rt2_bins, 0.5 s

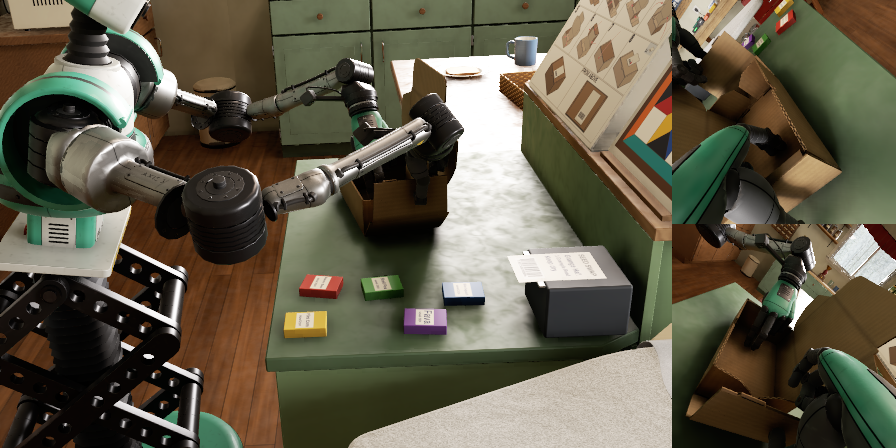R 586 -125 90, 3 25 -97, 12 96 25, 30, tips 16 15 107, 16 78 108, 6 44 75, -10 40 66, -22 39 60. L 543 102 18, 10 3 -99, -4 100 2, 92, tips 15 6 125, 24 -100 125, 6 -102 125, -10 -40 66, -21 -39 59. Base. Camera 337 -1266 567, 9 90 -42, 99 -12 -5

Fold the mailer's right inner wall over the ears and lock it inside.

0 127 153 139 136 126 128 175 128 128 128 128 128 128 128 128 128 128 128 128 128 128 128 128 128 128 128 128 128 5 128 128 128 129 129 128 128 135 129 128 128 128 128 128 128 128 128 128
